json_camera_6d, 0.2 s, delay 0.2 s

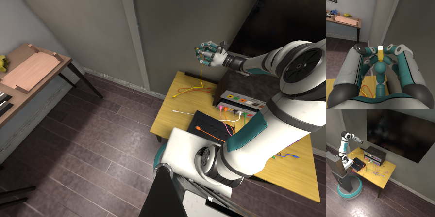R 210 -327 627, -78 -50 38, 56 -29 78, 23, tips 0 -24 147, 23 -7 147, 9 9 144, 12 -17 93, -11 -7 145. Base. Camera 1637, 0 -42 -91
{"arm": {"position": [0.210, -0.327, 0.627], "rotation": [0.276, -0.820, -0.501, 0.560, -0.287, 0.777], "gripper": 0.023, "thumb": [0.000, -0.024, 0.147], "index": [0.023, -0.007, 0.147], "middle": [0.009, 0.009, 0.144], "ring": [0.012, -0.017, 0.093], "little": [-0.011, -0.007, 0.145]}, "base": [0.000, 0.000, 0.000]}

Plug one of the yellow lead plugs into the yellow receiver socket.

{"arm": {"position": [0.219, -0.372, 0.561], "rotation": [0.503, -0.681, -0.532, 0.580, -0.190, 0.792], "gripper": 0.008, "thumb": [0.000, -0.024, 0.147], "index": [0.023, -0.008, 0.147], "middle": [-0.002, -0.001, 0.135], "ring": [0.012, -0.017, 0.094], "little": [0.003, 0.002, 0.135]}, "base": [0.000, 0.000, 0.000]}
